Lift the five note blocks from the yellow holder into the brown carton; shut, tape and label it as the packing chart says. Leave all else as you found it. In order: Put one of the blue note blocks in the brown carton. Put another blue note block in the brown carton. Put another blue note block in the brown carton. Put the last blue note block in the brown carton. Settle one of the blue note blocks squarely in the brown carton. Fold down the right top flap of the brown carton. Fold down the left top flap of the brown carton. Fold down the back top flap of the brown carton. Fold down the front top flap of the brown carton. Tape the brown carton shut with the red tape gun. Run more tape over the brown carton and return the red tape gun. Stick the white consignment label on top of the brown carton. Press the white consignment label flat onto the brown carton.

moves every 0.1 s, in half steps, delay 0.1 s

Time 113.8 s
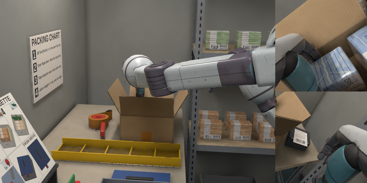C513 R593605714485597519440476576040t521528653i530588655m506588654e680641638 L501624699500600501488501401081t521494653i530391655m506393654e521560564

Lt500490500i500508500
Lt500496500i500510500m500499500
Lt500492500i500503500m500503500
Lt501482499i500509499m500507499
Lt502473497i500514499m500509499
hold
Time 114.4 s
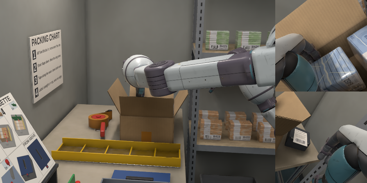C513 R593605714485597519440476576040t521528653i530588655m506588654e680641638 L502624699500600501488501401073t521489653i530395655m506395654e521560564

L503490500t502472497i500516499m500510499
L504472499
L508448497
L510422497e483454491
L514402495e483446491
